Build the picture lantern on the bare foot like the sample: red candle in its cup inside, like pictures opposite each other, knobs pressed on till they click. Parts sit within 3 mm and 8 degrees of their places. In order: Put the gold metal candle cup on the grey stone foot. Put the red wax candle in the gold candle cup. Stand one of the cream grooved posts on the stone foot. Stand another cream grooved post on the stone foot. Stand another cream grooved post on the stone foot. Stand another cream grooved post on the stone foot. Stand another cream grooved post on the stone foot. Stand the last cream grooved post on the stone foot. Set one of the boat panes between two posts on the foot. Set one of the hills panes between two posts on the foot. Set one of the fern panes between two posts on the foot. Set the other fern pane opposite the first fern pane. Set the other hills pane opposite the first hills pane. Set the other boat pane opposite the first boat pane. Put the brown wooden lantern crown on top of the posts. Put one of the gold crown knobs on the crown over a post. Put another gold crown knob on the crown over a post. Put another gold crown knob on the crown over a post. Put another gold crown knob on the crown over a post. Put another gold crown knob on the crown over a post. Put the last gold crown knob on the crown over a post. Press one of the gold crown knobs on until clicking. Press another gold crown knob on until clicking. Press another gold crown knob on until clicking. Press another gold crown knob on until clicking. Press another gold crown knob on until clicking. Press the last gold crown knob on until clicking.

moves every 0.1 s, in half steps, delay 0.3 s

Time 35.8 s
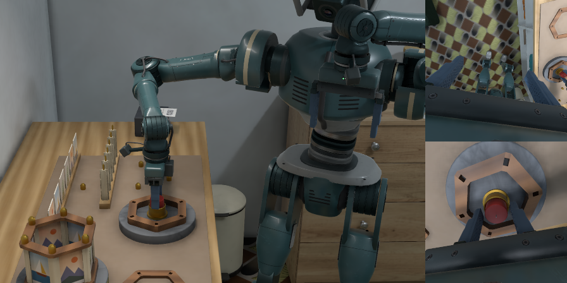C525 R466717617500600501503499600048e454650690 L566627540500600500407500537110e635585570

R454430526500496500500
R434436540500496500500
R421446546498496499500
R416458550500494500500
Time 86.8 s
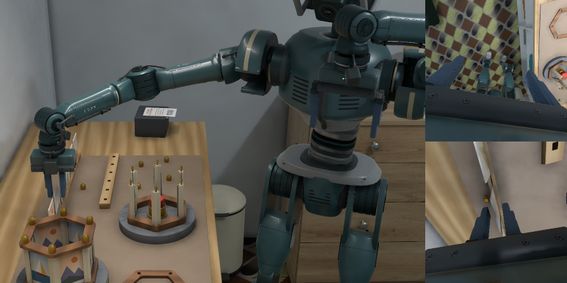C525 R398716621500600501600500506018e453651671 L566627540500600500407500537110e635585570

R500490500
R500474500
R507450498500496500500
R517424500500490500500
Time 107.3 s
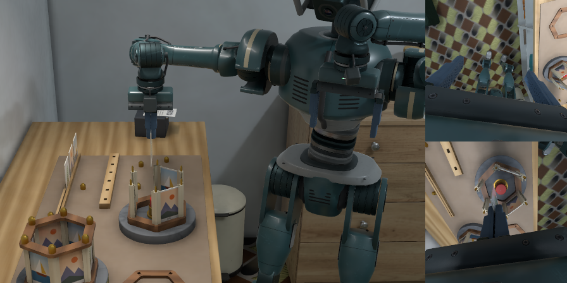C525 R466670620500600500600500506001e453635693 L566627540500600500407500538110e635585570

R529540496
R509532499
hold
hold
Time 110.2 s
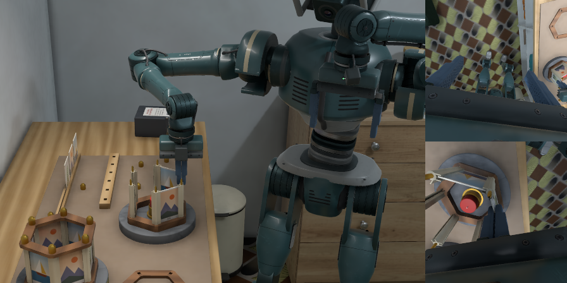C525 R483703618501600500600499506001e453643687 L566627540500600500407500537110e635585570

R500500500500500500527
hold
hold
hold
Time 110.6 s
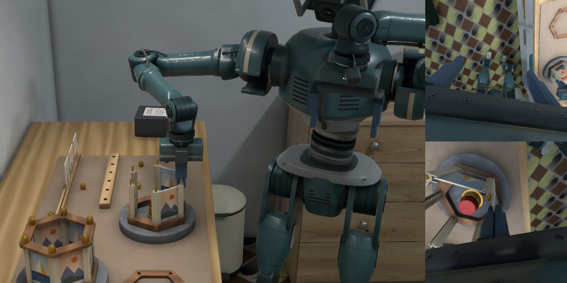C525 R483705618501600500600499506001e453643687 L566627540500600500407500537110e635585570

hold
hold
R500496500
R500486500
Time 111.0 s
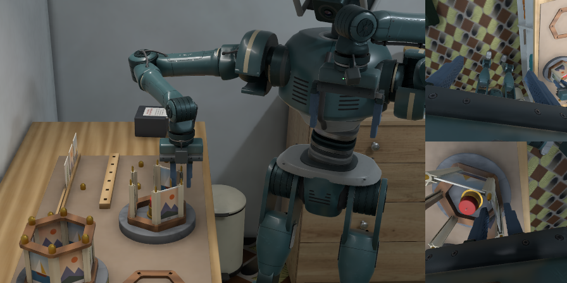C525 R483705618501600500600499506027e453643687 L566627540500600500407500537110e635585570

R498470499
R491454501
R477444504
R448450513
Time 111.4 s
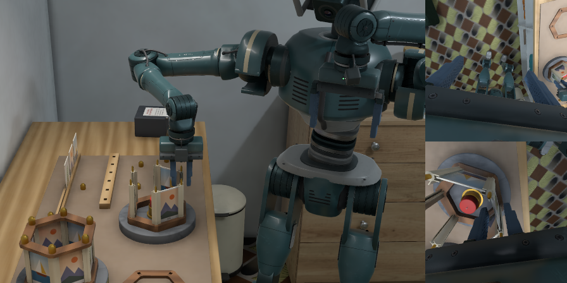C525 R483703618501600500600499506027e453643687 L566627540500600500407500537110e635585570

R420464520
R403480526
R398490529
R398496529
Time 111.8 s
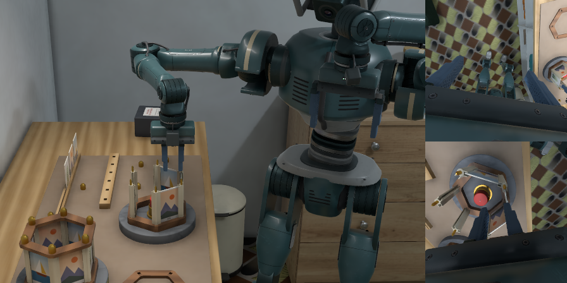C525 R475692619501600500600499506027e453639690 L566627540500600500407500537110e635585570

R399502531
R400506536
R403510539
R404512542
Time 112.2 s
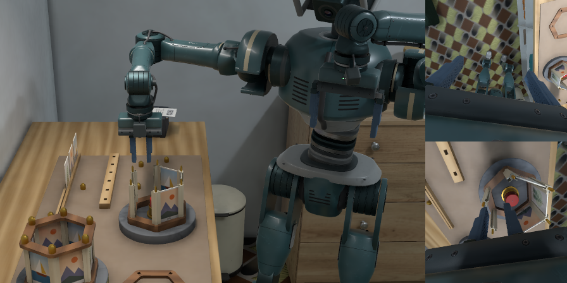C525 R453690625501600500600499506027e455633700 L566627540500600500407500537110e635585570

R405514544
R406518547
R411520552
R413524558
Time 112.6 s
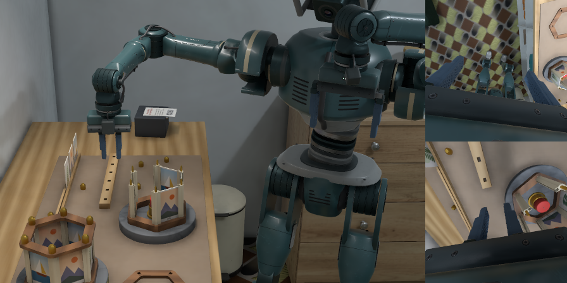C525 R432692634501600500600499506027e457630704 L566627540500600500407500537110e635585570

R416526561
R423530564
R431534566
R440538565
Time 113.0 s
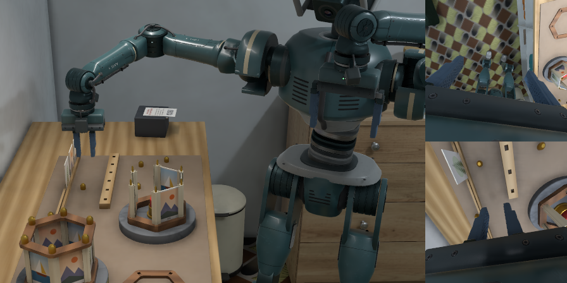C525 R412697645500600500600499506027e457629704 L566627540500600500407500537110e635585570

R453542557
R472546537
R487548517
R499544504
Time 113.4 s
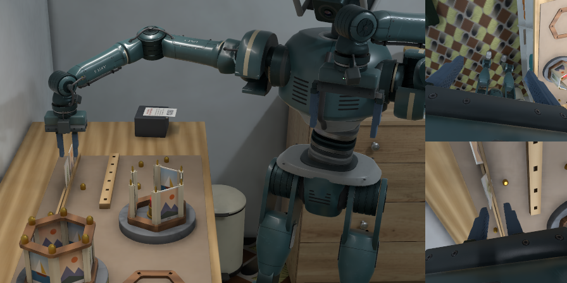C525 R398704659500600501600500506027e457630703 L566627540500600500407500537110e635585570

R500536500
R500520500
hold
hold
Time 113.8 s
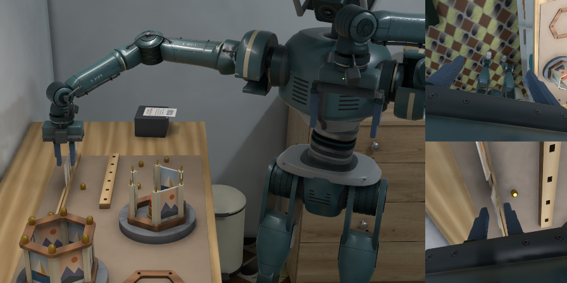C525 R396714663500600501600500506027e456633701 L566627540500600500407500537110e635585570

hold
R500500500500500500472
hold
hold
hold
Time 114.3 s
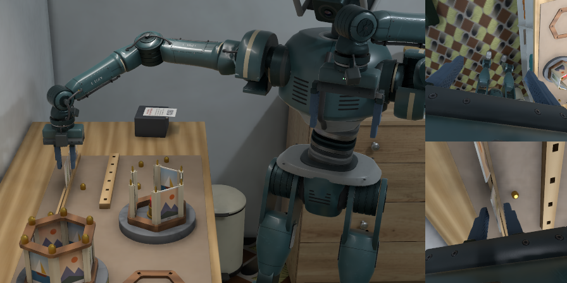C525 R396716663500600501600500506027e456634700 L566627540500600500407500537110e635585570

hold
hold
R501492498
R501478498
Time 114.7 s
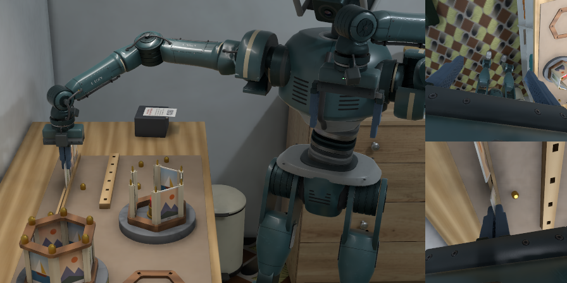C525 R396716663500600501600500506001e456634700 L566627540500600500407500537110e635585570

R504454495
R515430488
R530420475
R547424460
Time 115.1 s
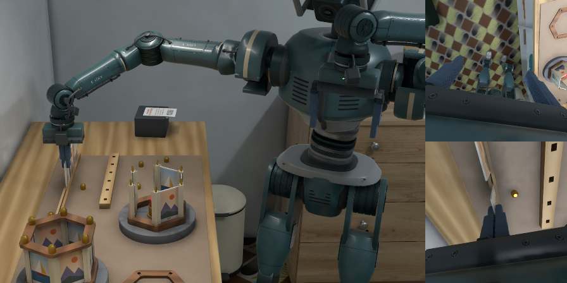C525 R396714663500600501600500506001e456633700 L566627540500600500407500537110e635585570

R560434447e508486518
R568440442e506494513
R571448439
R574454438
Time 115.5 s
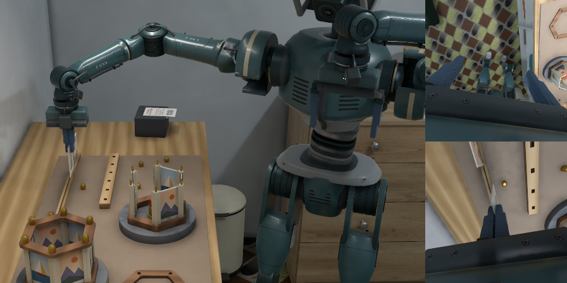C525 R402698658500600501600500506001e458628705 L566627540500600500407500537110e635585570

R573460435
R575462434
R576466432
R576468432
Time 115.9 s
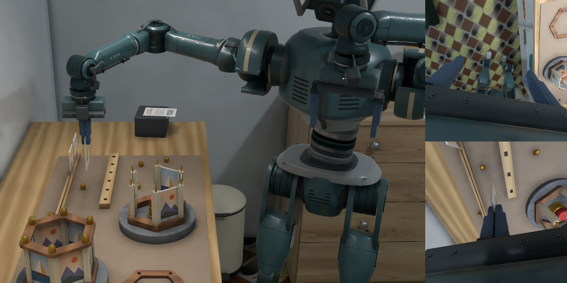C525 R417687645500600500600500506001e459627707 L566627540500600500407500537110e635585570

R578472433
R578478433
R569488440
R553498453
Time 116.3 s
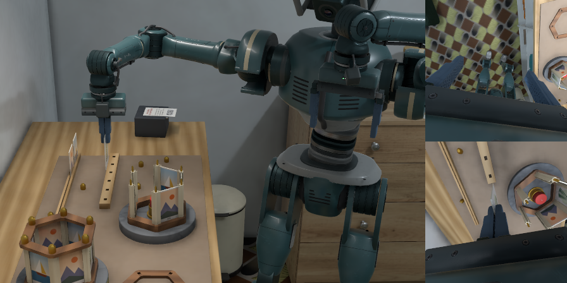C525 R433679630500600500600500506001e456631701 L566627540500600500407500537110e635585570

R534510470
R516522487
R503522497
R500512500
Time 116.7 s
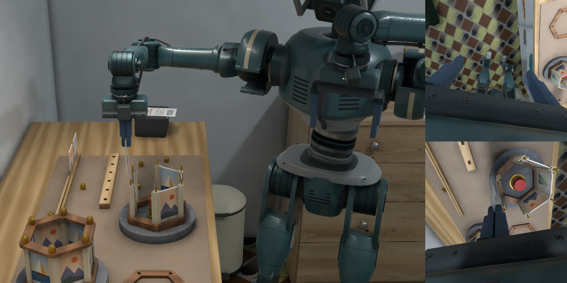C525 R448676618500600500600500506001e453637691 L566627540500600500407500537110e635585570

hold
hold
hold
hold
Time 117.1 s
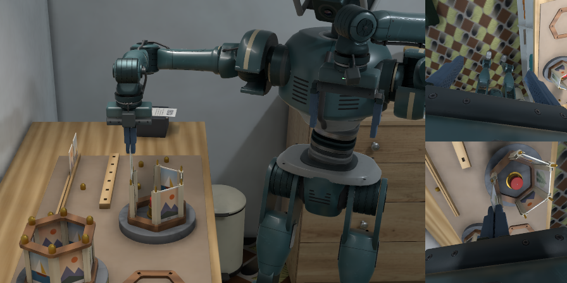C525 R450680616501600500600499506001e453638690 L566627540500600500407500537110e635585570

R498502499
R498504499
R500508500
R500508500
R500508500
R500508500
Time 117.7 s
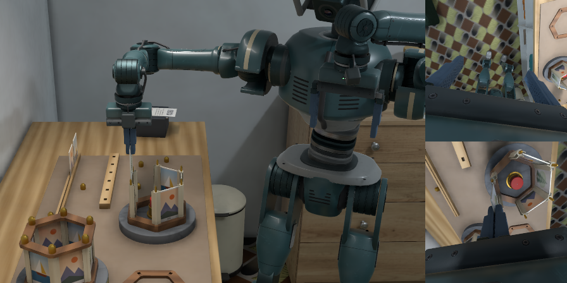C525 R450680616501600500600499506001e453638690 L566627540500600500407500537110e635585570

R500508500
R500506500
hold
hold
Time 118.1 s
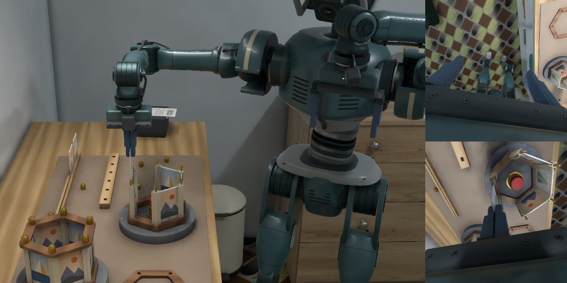C525 R450682616501600500600499506001e453638690 L566627540500600500407500537110e635585570

hold
R500512500
R500526500
R499548502
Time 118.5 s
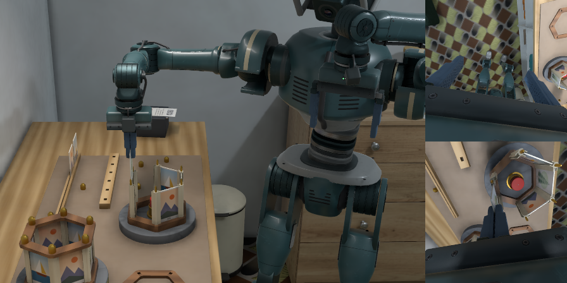C525 R450683616501600500600499506001e453638690 L566627540500600500407500537110e635585570

R500566500
R500574500
R500572500
R500556500
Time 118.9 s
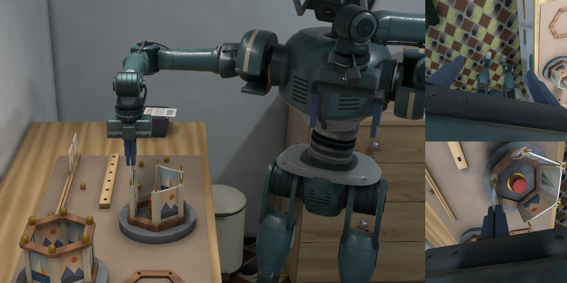C525 R450690616501600500600499506001e453639691 L566627540500600500407500537110e635585570

R500536500
R500516500
hold
hold
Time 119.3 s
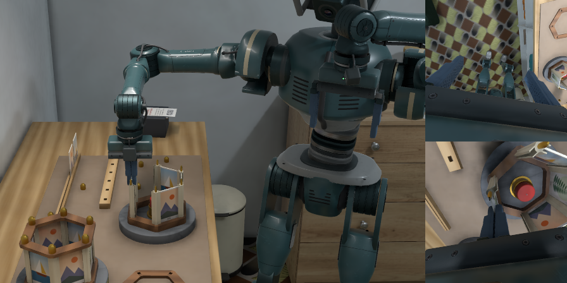C525 R450704616501600500600499506001e453641691 L566627540500600500407500537110e635585570

R500500500499500502527
hold
hold
R500498500
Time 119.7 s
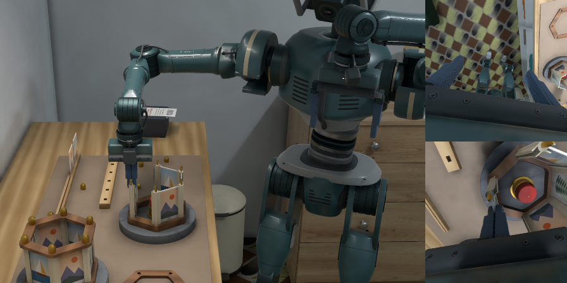C525 R450705616500600500600499506001e453641691 L566627540500600500407500537110e635585570

hold
hold
R500498500
R500486500
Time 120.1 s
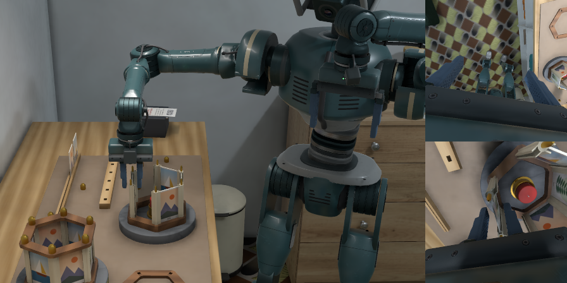C525 R450705616500600500600500506027e453641691 L566627540500600500407500537110e635585570

R500472500
R494452504
R484438515
R460440532
R439454550
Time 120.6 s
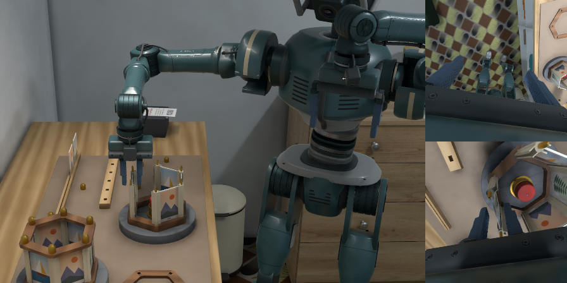C525 R450702616500600500600500506027e453640691 L566627540500600500407500537110e635585570

R426468562
R424482568
R426492573
R428496576e517476536
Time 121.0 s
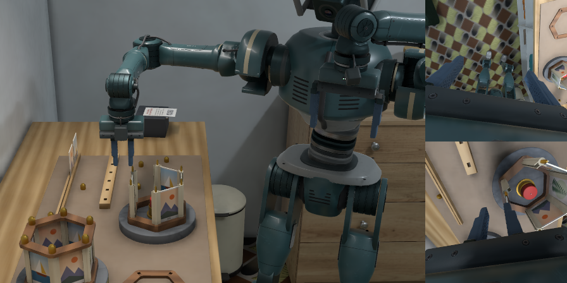C525 R442690622500600500600500506027e454635697 L566627540500600500407500537110e635585570

R429500576
R429506576500500500500
R435512578
R436514581
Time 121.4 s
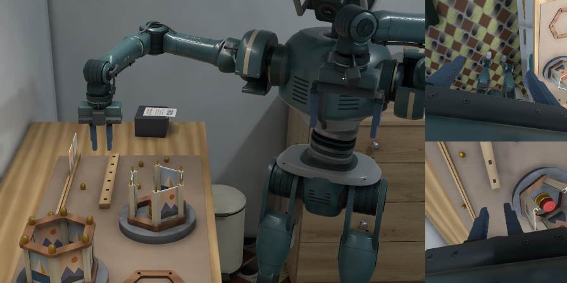C525 R426687638500600500600500506027e458627706 L566627540500600500407500537110e635585570

R439518584
R443524586
R448530585
R453538583
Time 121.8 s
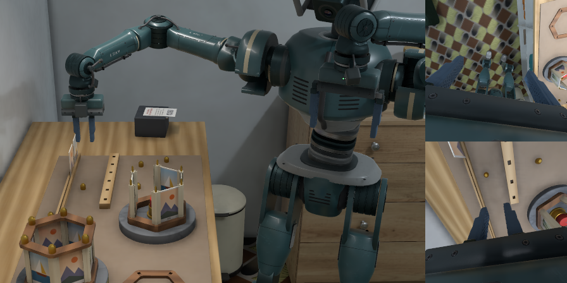C525 R411689655500600500600500506027e461623710 L566627540500600500407500537110e635585570

R458550579
R465562572
R478572547
R489576524
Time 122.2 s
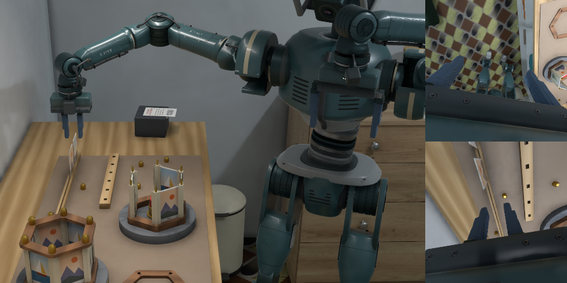C525 R400695673500600500600500506027e462622712 L566627540500600500407500537110e635585570

R495562507
R499542502
R501520498
hold
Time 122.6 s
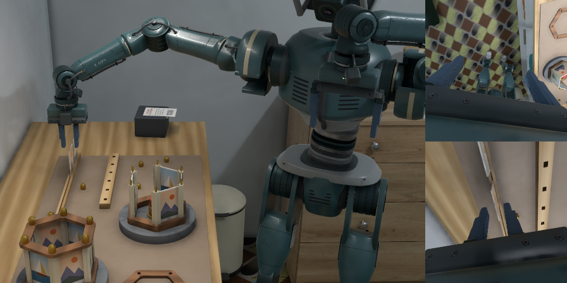C525 R395710684500600500600500506027e460626709 L566627540500600500407500537110e635585570

hold
R500500500
R500500500500500500472
hold
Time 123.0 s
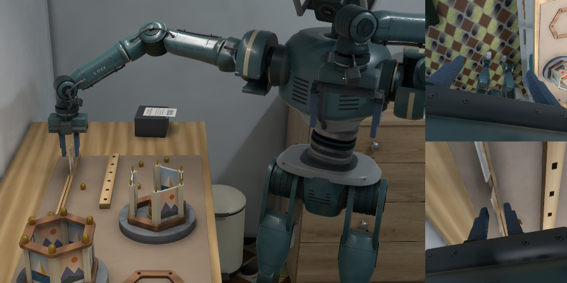C525 R394715684499600501600501506027e459628707 L566627540500600500407500537110e635585570

hold
hold
hold
hold
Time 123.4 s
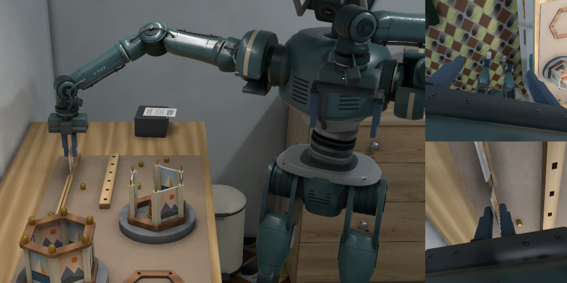C525 R394715684499600501600501506009e459628707 L566627540500600500407500537110e635585570

R500498500
R500486500
R501470498
R509452493500504500500
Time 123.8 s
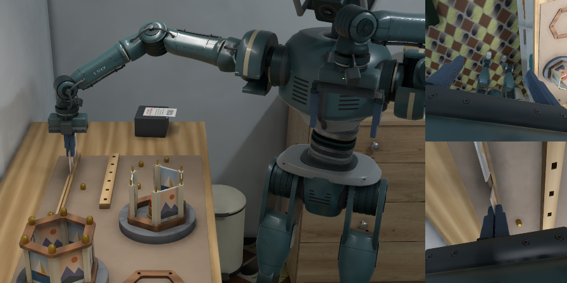C525 R394715684499600501600501506001e459628707 L566627540500600500407500537110e635585570

R521440484500510500500
R539438469500518500500e521472531
R553440455500526500500
R560444447500530500500
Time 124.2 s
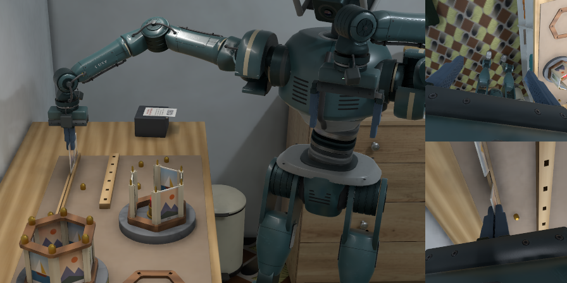C525 R396708683499600501600501504001e460626709 L566627540500600500407500537110e635585570

R562450446500530500500
R565456445499530497500
R565458445499532497500
R565460445500532500500
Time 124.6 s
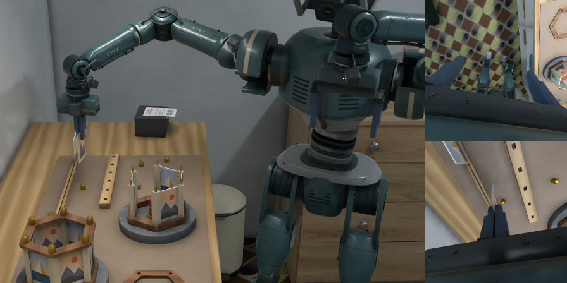C525 R407695673499600501599501485001e465619715 L566627540500600500407500537110e635585570

R565462445500532500500e505494504
R566464443499532497500e500502500
R564466442499534497500
R566468443500534500500
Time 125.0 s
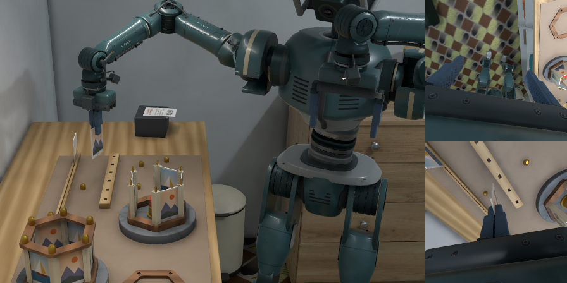C525 R421686661499600500593501463001e468614718 L566627540500600500407500537110e635585570

R566470441500532500500
R568472442498532499500
R567476444499532497500
R566480443501534498500
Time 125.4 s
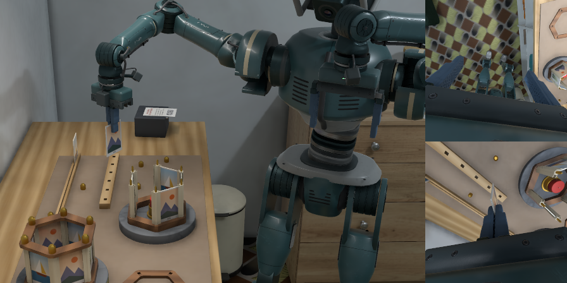C525 R435679649499600500581501442001e467614717 L566627540500600500407500537110e635585570

R563488444500532500500
R556502452500528500500
R543516465498522499500
R522526480499512497500
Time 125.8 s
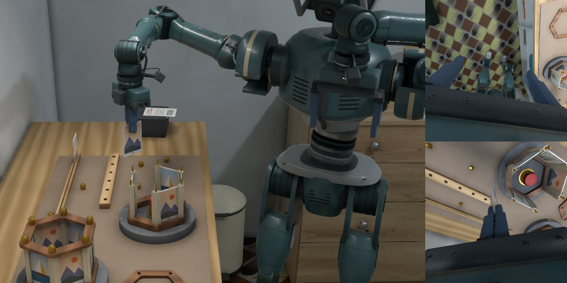C525 R449674637500600500565500424001e463617712 L566627540500600500407500537110e635585570

R507528494
R500518500
R500506500
hold
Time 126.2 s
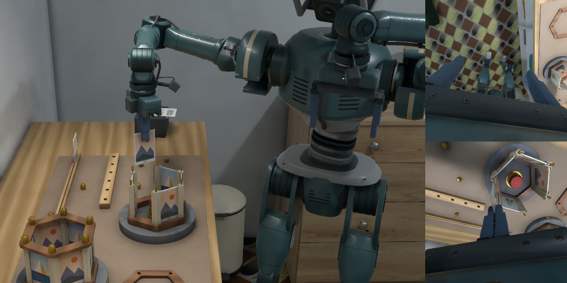C525 R457678630500600500555500417001e459624706 L566627540500600500407500537110e635585570

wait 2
R500502500
R500506500
R500508500
R498508499
R498506499
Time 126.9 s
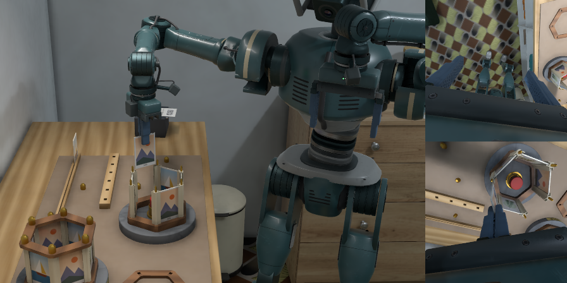C525 R457680630501600500555499417001e459624706 L566627540500600500407500537110e635585570

R500508500
R502508501
R500506500
hold
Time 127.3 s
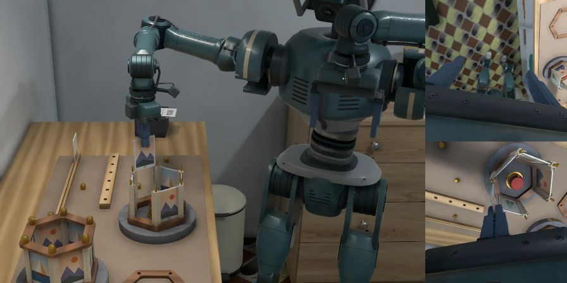C525 R457681630501600500555499417001e459624706 L566627540500600500407500537110e635585570

hold
hold
R500512500
R500526500
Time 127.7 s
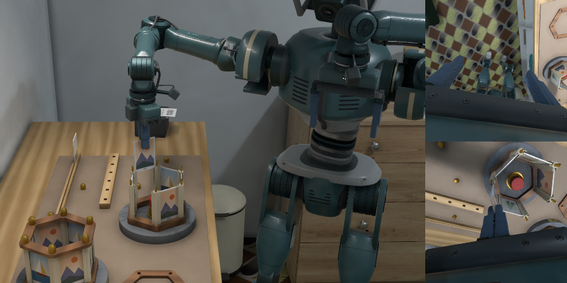C525 R457683630501600500555499417001e459624706 L566627540500600500407500537110e635585570

R500548500
R500564500
R502574501
R500572500
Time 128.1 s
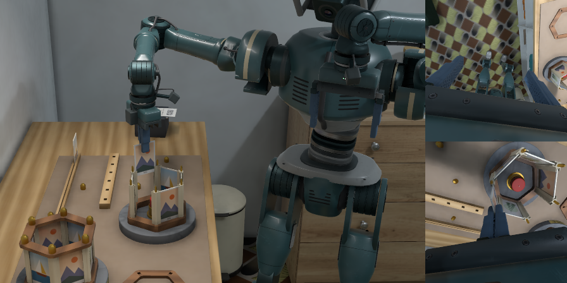C525 R457686630501600500555499417001e459624705 L566627540500600500407500537110e635585570

R500556500
R500536500
R500516500
hold
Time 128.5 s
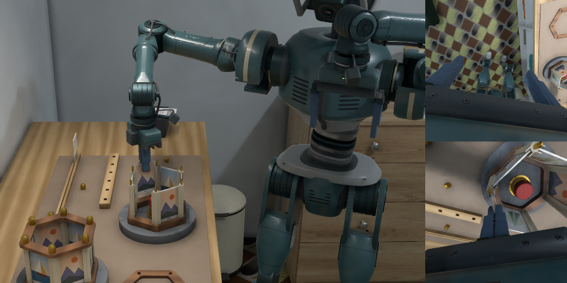C525 R457701630501600500555499417001e457626704 L566627540500600500407500537110e635585570

hold
hold
R500500500500500500527
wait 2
R500498500
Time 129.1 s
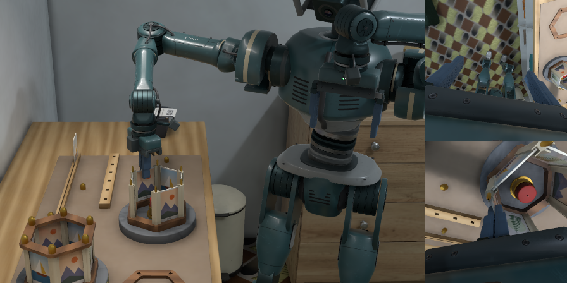C525 R457705631501600500555499417001e457627703 L566627540500600500407500537110e635585570

hold
hold
R500492500
R500478500
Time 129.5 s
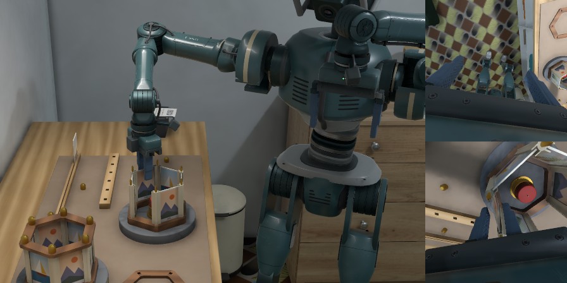C525 R457705631501600500555499417027e457627703 L566627540500600500407500537110e635585570

R494460504
R485444512500496500500
R463444525502490501500e516472527
R435458542500482500500e523466536
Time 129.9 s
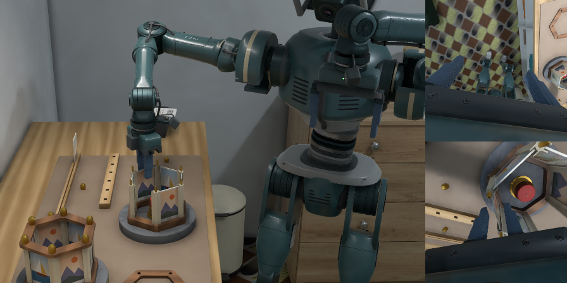C525 R457702631501600500555499417027e457627703 L566627540500600500407500537110e635585570

R417474557500476500500
R413486564500474500500
R414496566500472500500
R416502567500472500500
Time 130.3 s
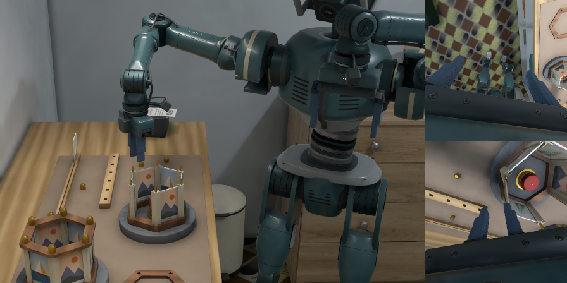C525 R449692636500600500561500421027e460620708 L566627540500600500407500537110e635585570

R417506570502470501500
R423508572501470503500
R426512575499470502500
R429514576500468500500
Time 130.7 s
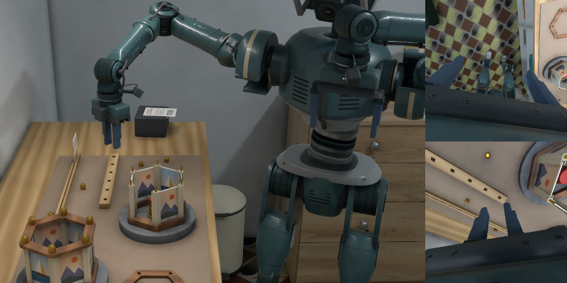C525 R430690650500600500576499434027e465614713 L566627540500600500407500537110e635585570

R433518578502466501500
R437520579502466501500
R443522579500466500500
R449524581499466502500
